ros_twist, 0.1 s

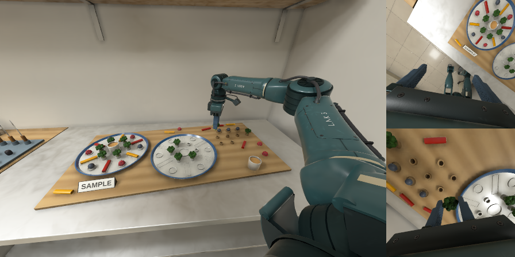R 528 -451 114, -1 -1 -100, -64 77 0, 36. L 506 223 368, 0 0 -100, 0 -100 0, 110. Base. Head -32 31. Camera 106 -48 428, 73 -46 -51, -53 -85 0

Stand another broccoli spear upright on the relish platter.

right_twist: {linear: {x: 0.051, y: 0.241, z: -0.006}, angular: {x: 0.00, y: 0.00, z: 0.00}}
right_gripper: {position: 0.034}
left_twist: {linear: {x: 0.000, y: 0.000, z: 0.000}, angular: {x: 0.00, y: 0.00, z: 0.00}}
left_gripper: {position: 0.110}
cmd_vel: {linear: {x: 0.000, y: 0.000}, angular: {z: 0.00}}
head: {pan: 0.00, tilt: 0.00}
